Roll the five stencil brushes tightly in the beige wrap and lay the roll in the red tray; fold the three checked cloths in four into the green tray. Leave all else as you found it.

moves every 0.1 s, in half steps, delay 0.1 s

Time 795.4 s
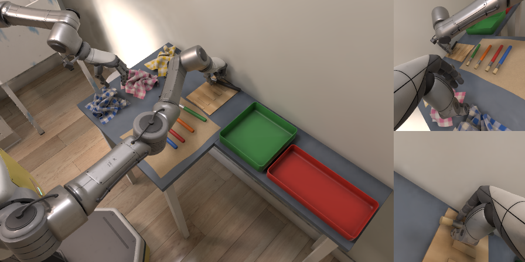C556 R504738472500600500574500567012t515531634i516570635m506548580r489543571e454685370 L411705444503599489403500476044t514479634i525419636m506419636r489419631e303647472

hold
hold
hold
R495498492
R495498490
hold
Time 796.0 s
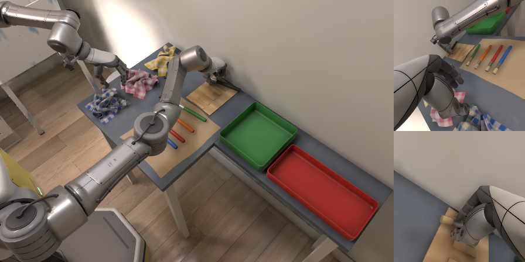C556 R504738472500600501574500567012t515531634i516570635m507548580r489543571e456685369 L411705444503599489403500476044t514479634i525419636m506419636r489419631e303647472

hold
hold
R498496495500496500500
R498496495500492500500
R498498495500486500500
R500498496501484498500
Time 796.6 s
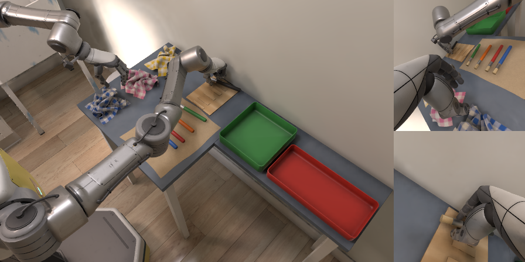C556 R504737472500600500571500570012t515531634i516570635m507548580r489543571e457685369 L411705444503599489403500476044t514479634i525419636m506419636r489419631e303647472

R500498496503482499500
R500498494503482499500
R500498494502482501500
R500498496502482501500
R497496497500484500500
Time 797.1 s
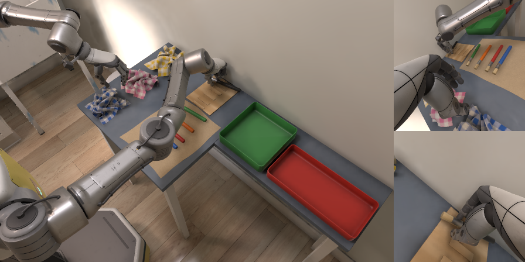C556 R504738472501600501559498581012t515531634i516570635m507548580r489543571e459686366 L411705444503599489403500476044t514479634i525419636m506419636r489419631e303647472

R498498495501488498500
hold
R500498494
hold
hold
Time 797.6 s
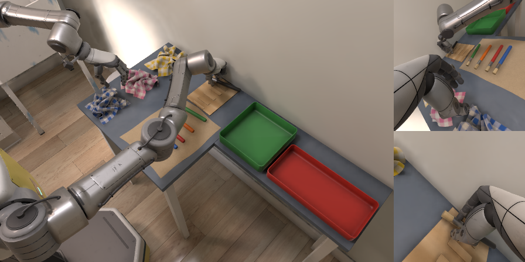C556 R505738472501600502553498585012t515531634i516570635m507548580r489543571e460685366 L411705444503599489403500476044t514479634i525419636m506419636r489419631e303647472

Rt500501500i500498500
Rt501504500i501495500
hold
Rt501504500i501495500
Rt500503500i500495500
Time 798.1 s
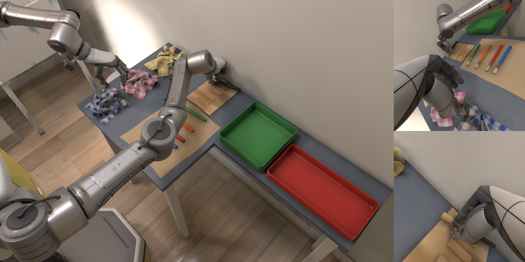C556 R504738472501600502553498585006t516535634i517566636m507547580r489543571e460685366 L411705444503599489403500476044t514479634i525419636m506419636r489419631e303647472

Rt500503500i500495500
Rt500503499i500496498
Rt501511497i502489496m500500497r500500497
Rt502518494i503483493
Rt502519493i503483493m500500496r500500497
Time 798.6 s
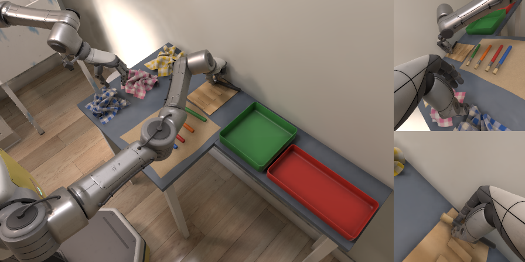C556 R504738472501600502553498585003t516536634i517562635m507548578r489543569e460685366 L411705444503599489403500476044t514479634i525419636m506419636r489419631e303647472

Rt502520493i503482493m500500497r500500497
Rt501519493m500500497r500500497
Rt501519493m500500497r500500497
Rt501519493m500500497r500501497
Rt501519494m500500497r500501497
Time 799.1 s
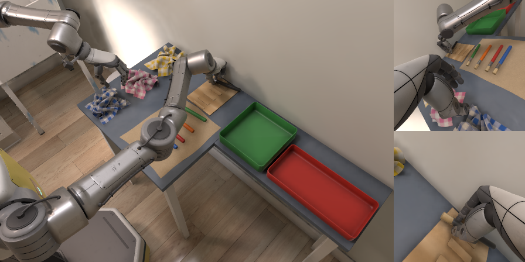C556 R504738472501600502553498585002t516537634i517562635m507548573r489544565e460685366 L411705444503599489403500476044t514479634i525419636m506419636r489419631e303647472

Rt501518494m500500497r500501497
R498496495t501519494m500500497r500501497
R498492493t501519493m500500497
R496486492t501519493m500501497r500501499
R496482492t501519493r500502499e504486500
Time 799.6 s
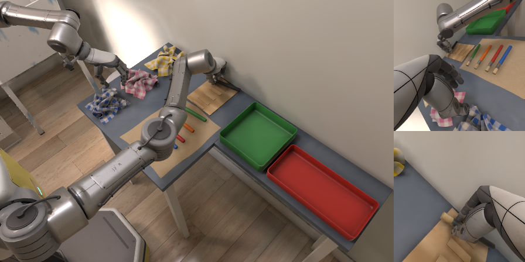C556 R504736472501600502553498585003t516537634i517562635m507548569r489545561e461685365 L411705444503599489403500476044t514479634i525419636m506419636r489419631e303647472

R493480489t501519493
R490476486t501518494
R484476475499500502500t501518494
R474476467t501518494
R464480454500502500500t501519493
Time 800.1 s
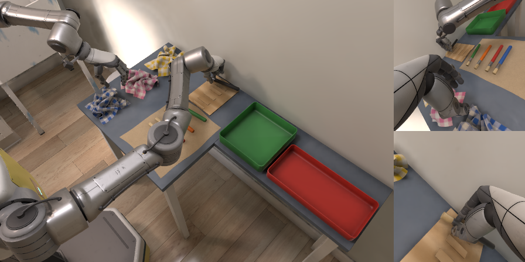C556 R501731468501600502554498584003t516537634i517562635m507549568r489547560e468684358 L411705444503599489403500476044t514479634i525419636m506419636r489419631e303647472

R457484443500506500500t501519493
R450492434497508501500t501519493
R446496429497508501500t501519493
R442498427497508501500t501518494
R442500425497510501500t501518494e525516450
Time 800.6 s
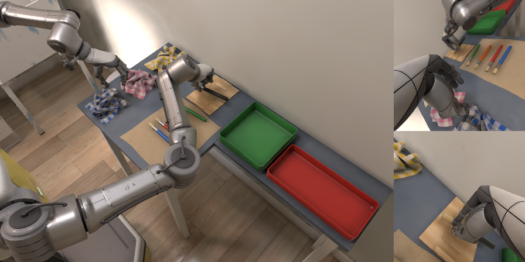C556 R488729452502600502559497581003t516537634i517563635m507549568r489547560e479690341 L411705444503599489403500476044t514479634i525419636m506419636r489419631e303647472

R442500425496510500500t501519493e521512455
R442500425496510500500t501519493e517512459
R442498425497510501500t501519493
R442498425497510501500t500519493
R442500425496510500500t500519493
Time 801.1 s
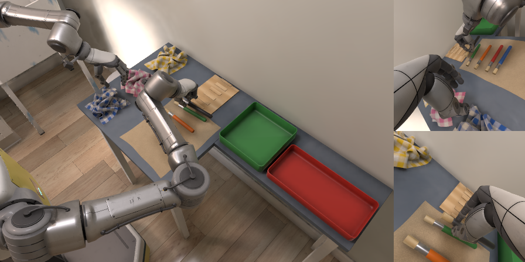C556 R474729433503600500566498575003t516537634i517563635m507549568r489547560e483694330 L411705444503599489403500476044t514479634i525419636m506419636r489419631e303647472

R442500427496510500500t500518493
R442500427496510500500t500518493e506508479
R442500427496510500500t500519493e505508481
R444498428496510499500t500519494
R444498428496508499500t500519494
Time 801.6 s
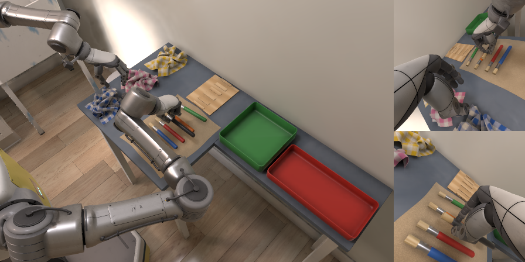C556 R457729413504600499573498568003t516537634i517562635m507549568r489547560e485697323 L411705444503599489403500476044t514479634i525419636m506419636r489419631e303647472

R448500434496508500500t500519494e505492491
R453502442496506500500t500519493e512464496
R464504454497504501500t500519493e514456497
R472506466t500519493e507474498
R481506478t500519493e504484500
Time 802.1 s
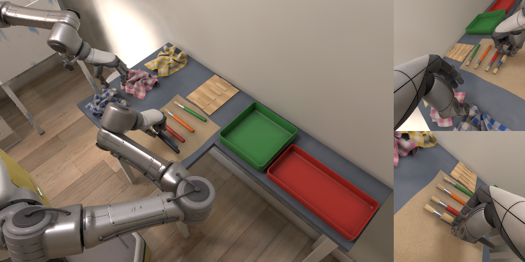C556 R448730402504600497575499566003t516537634i517563635m507549568r489547560e487692321 L411705444503599489403500476044t514479634i525419636m506419636r489419631e304647472

R488502485t500519493e501486503
R495500492t500519493e502490501
Rt500519493
Rt500519493
Rt500519493
Rt500519493
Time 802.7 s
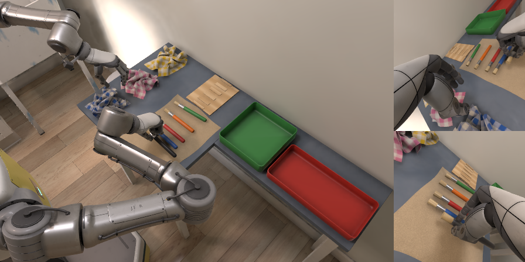C556 R446731400503600497575500566003t516537634i517563635m507549568r489547560e487690321 L411705444503599489403500476044t514479634i525419636m506419636r489419631e304647472

Rt500519493
R500500500t500519493
R502500501t500519493
Rt500519493
Rt500519493
Rt500519493
Rt500519493
R498500499501500498500t500519493
R499504497504500495500t500519493
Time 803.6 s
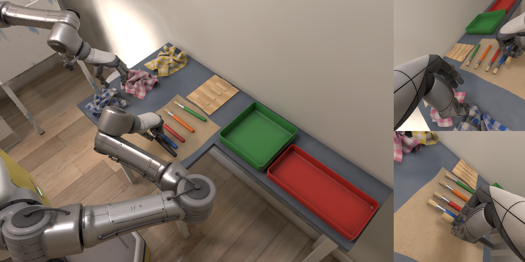C556 R447731401504600497575499566003t516537634i517563635m507549568r489547560e487691321 L411705444503599489403500476044t514479634i525419636m506419636r489419631e304647472

R497508497505500491500t500519493
R498516495509498488500t499519493
R498520495512498485500t499519493
R498520495512498485500t499519493
R499518497511498489500t499519493
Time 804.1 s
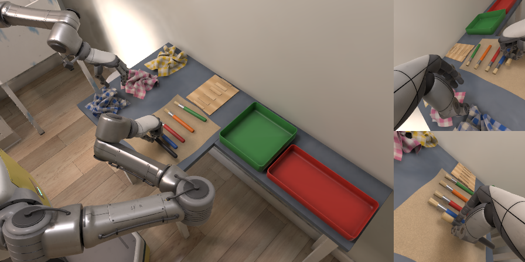C556 R447735401513599504574488566003t516537634i517563635m507549568r489547560e486695321 L411705444503599489403500476044t514479634i525419636m506419636r489419631e304647472

R499516497t499519493
R501512498503500497500t499519493
R502508501501500498500t499519493
R503504503t499519493
R507500505t499519493
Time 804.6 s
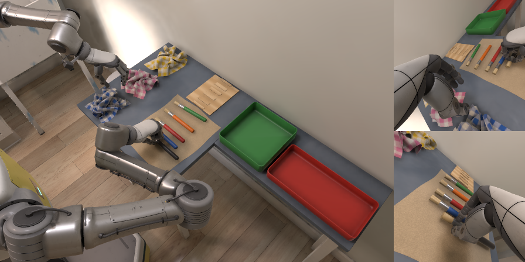C556 R447738401517598507573482566003t516537634i517563635m507549568r489547560e486697320 L411705444503599489403500476044t514479634i525419636m506419636r489419631e304647472

R509498505t499519493
R509498505t499519493
R508498507t499519493
R508498507t499519493e501492503
R506498507t499519493e504490500
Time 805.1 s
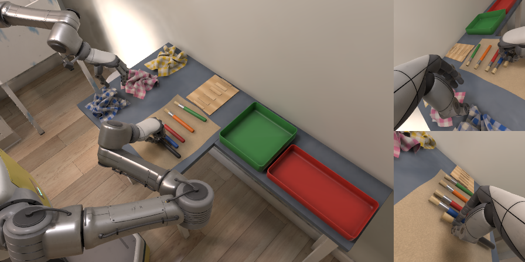C556 R449738403517598507573482566003t516537634i517563635m507549568r489547560e486696320 L411705444503599489403500476044t514479634i525419636m506419636r489419631e304647472

R507498505t499519493
R507498505t499519493
R507498505t499519493
Rt499519493
Rt499519493
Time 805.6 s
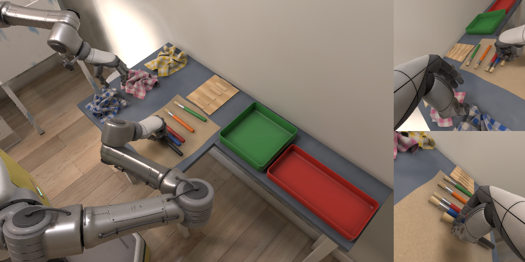C556 R451738405517598507573482566003t516537634i517563635m507549568r489547560e486695321 L411705444503599489403500476044t514479634i525419636m506419636r489419631e304647472

Rt499519493
Rt499519493
Rt499519493
Rt499519493
R499496497t499519493
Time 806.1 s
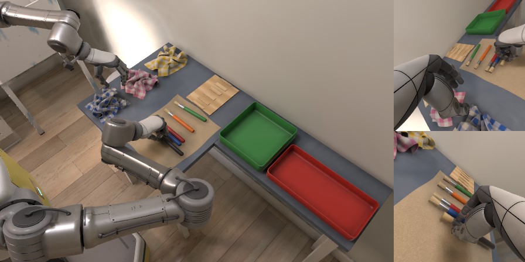C556 R451738405517598507573482566003t516537634i517563635m507549568r489547560e486695320 L411705444503599489403500476044t514479634i525419636m506419636r489419631e304647472

R499492497t499519493
R499486497t499519493
R498482499t499519493
R497480501t499519493
R500480506t498519493
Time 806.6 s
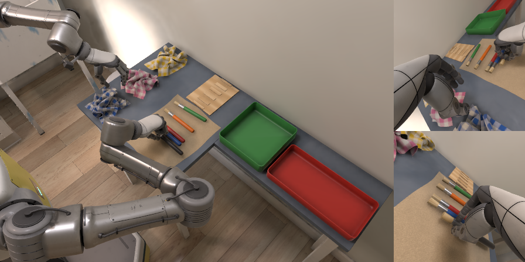C556 R451736405517598507573482566003t516537634i517563635m507549568r489547560e486694321 L411705444503599489403500476044t514479634i525419636m506419636r489419631e304647472

R501482513499500502500t498519493
R501484520497500503500t498519493
R501488526496500505500t498519493
R500494528493500506500t498519493
R500498528492502510500t498519493
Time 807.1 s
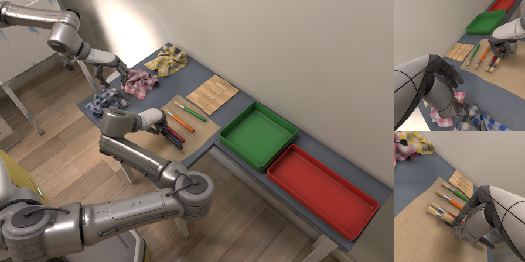C556 R451732410514599505574486566003t516537634i517563635m507549568r489547560e486691326 L411705444503599489403500476044t514479634i525419636m506419636r489419631e304647472

R500498530491502512500t498519493e495484524
R500498530492500510500t498519493e492486527
R501498526493500508500t498519493
R499498519495500507500t498519493
R498498510496500505500t498519493
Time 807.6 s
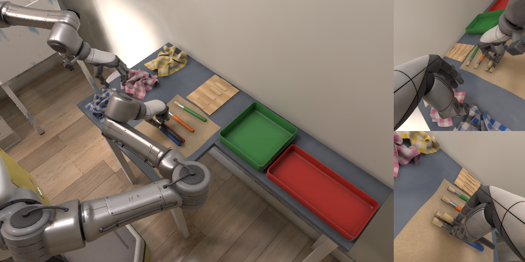C556 R451733418505600497575498566003t516537634i517563635m507549568r489547560e484689331 L411705444503599489403500476044t514479634i525419636m506419636r489419631e304647472

R499498504t498519493
Rt498519493
Rt498519493
Rt498519493
Rt498519493
R501500496t498519493
R501502496t498519493
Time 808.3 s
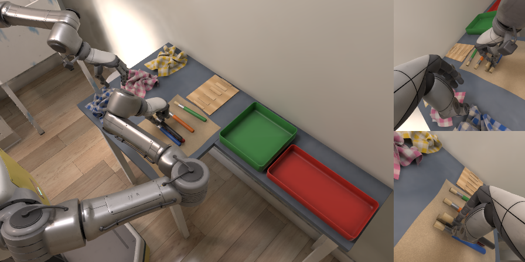C556 R451733418504600496575500566003t516537634i517563635m507549568r489547560e484689332 L411705444503599489403500476044t514479634i525419636m506419636r489419631e303647472

R501504498t498519493
R499506497t498519493
R499506497t498519493
R499506497t498519493
R501506498t498519493
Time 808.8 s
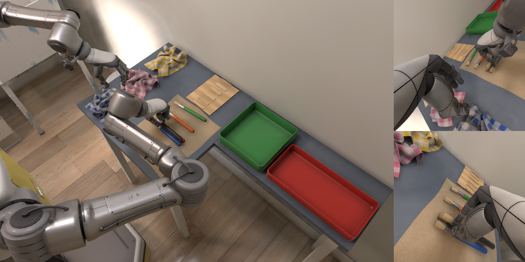C556 R451734418504600496575500566003t516537634i517563635m507549568r489547560e484690332 L411705444503599489403500476044t514479634i525419636m506419636r489419631e303647472

R499506497t498519493
R499504497t498519493
Rt498519493
R501500498t498519493
Rt498519493
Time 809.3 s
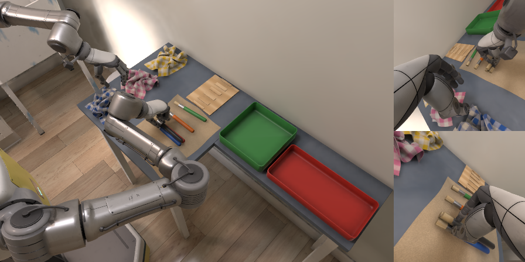C556 R451736418504600496575500566003t516537634i517563635m507549568r489547560e483691332 L411705444503599489403500476044t514479634i525419636m506419636r489419631e303647472

Rt497519493
Rt497519493
Rt498515495i503485495
Rt499506498i501494498
Rt500499500i499500500
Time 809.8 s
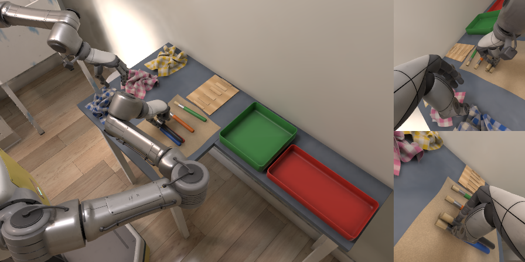C556 R451736418504600496575500566003t516537634i518563635m507549568r489547560e483691332 L411705444503599489403500476044t514479634i525419636m506419636r489419631e303647472

Ri499500500
Ri500501500
Rt500500499
Rt500498500i500502500
Ri500502499
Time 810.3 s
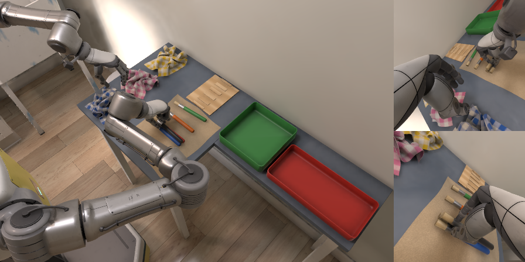C556 R451736418504600496575500566006t516535634i517565636m507549568r489547560e483691332 L411705444503599489403500476044t514479634i525419636m506419636r489419631e303647472

hold
hold
hold
hold
R499496497
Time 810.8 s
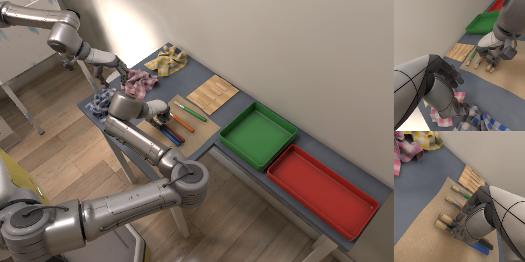C556 R451736418504600496575500566009t516533634i517567635m507549568r489547560e483691332 L411705444503599489403500476044t514479634i525419636m506419636r489419631e303647472

R499492497t500498500i500502501m500500501r500499501
R499486497i499503501m500499505r500498505
R501482498t499497500i499503500m500499504r500497507
R505480498502498501500t499497500i499504500m500500506r500497507
R509480499t500499500i500502500m500500503r500499506
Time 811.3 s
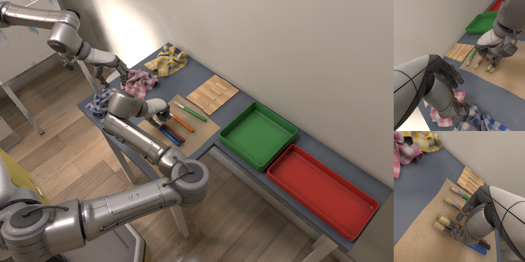C556 R451733419504600496574500567013t515530634i516571635m507548572r489544567e484689332 L411705444503599489403500476044t514479634i525419636m506419636r489419631e303647472

R515480499501498503500t499496500i500504500m499498505
R521480501503498503500t500498500i500501500m499499505r500500503
R525480501503498503500t499495500i500504500m500499504
R525480501503498503500t500498500i500502500
R525480501503498503500t499496500i500505500m500500502
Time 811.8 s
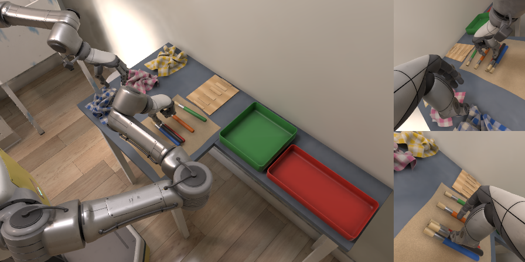C556 R456728419502600498573500568019t514526634i516576635m507546579r489543571e486686328 L411705444503599489403500476044t514479634i525419636m506419636r489419631e303647472

R523482502506498502500t500499500i500501500e508488484
R519486501504498501500t499496500i499504500e507488486
R513490499t500496500i500503500
R507494498
R501496498502500501500
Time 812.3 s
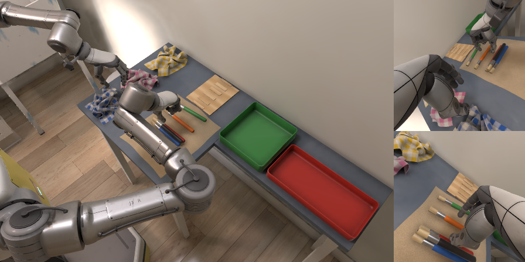C556 R461725420500600500572500569027t514521634i516581635m507547580r489543571e487684325 L411705444503599489403500476044t514479634i525419636m506419636r489419631e303647472

Ri500501500
hold
hold
Rt499497501i500505501m500500505r500500501
Rt498488502i503515502m499503521r500498514
R501498498t497480501i505521501m498525544r498511541
